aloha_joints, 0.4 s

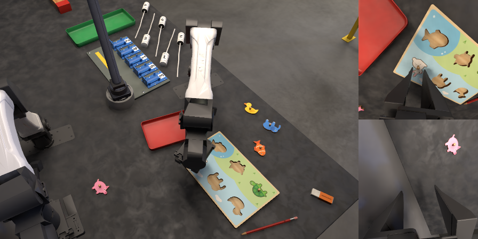R joints 2 27 72 84 92 -2, 397 -296 970, -4 -3 -100, -6 100 -3, 75. L joints 31 25 92 64 90 -28, 359 146 896, 0 1 -100, 86 51 0, 25. Camera 751 -123 1697, -54 26 -80, 44 90 0
[0.541, 0.429, 1.605, 1.115, 1.578, -0.490, 0.34, 0.031, 0.471, 1.251, 1.462, 1.600, -0.030, 1.00]

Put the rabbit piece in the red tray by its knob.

[0.541, 0.430, 1.626, 1.084, 1.572, -0.500, 0.34, 0.031, 0.471, 1.251, 1.462, 1.600, -0.030, 1.00]
